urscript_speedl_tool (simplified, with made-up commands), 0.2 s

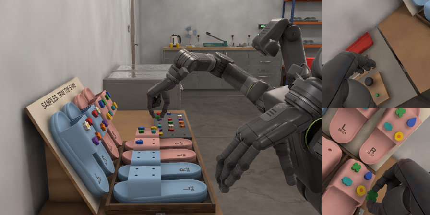R -12 307 1144, 1 100 0, -100 1 -5, 7, tips 15 32 124, 15 63 126, 6 45 64, -10 41 58, -22 41 52. L 162 247 493, 0 100 0, 100 0 2, 96, tips 15 12 123, 21 -106 124, 4 -106 125, -13 -107 122, -28 -104 102. Base. Camera 432, 0 24 97, 100 0 0

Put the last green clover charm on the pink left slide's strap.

right: speedl(in_tool([0.209, 0.110, 0.012, 0.00, 0.01, 0.05]), a=5)
right: rq_move(255)
right: set_thumb([0.000, 0.000, 0.000])
right: set_index([0.000, 0.000, 0.000])
right: set_middle([0.000, 0.000, 0.000])
right: set_ring([0.000, 0.000, 0.000])
right: set_little([0.000, 0.000, 0.000])
left: speedl(in_tool([-0.003, -0.002, 0.002, 0.00, 0.00, 0.00]), a=5)
left: rq_move(0)
left: set_thumb([0.000, 0.000, 0.000])
left: set_index([0.000, 0.000, 0.000])
left: set_middle([0.000, 0.000, 0.000])
left: set_ring([0.000, 0.000, 0.000])
left: set_little([0.000, 0.000, 0.000])
set_base([0.000, 0.000, 0.00])
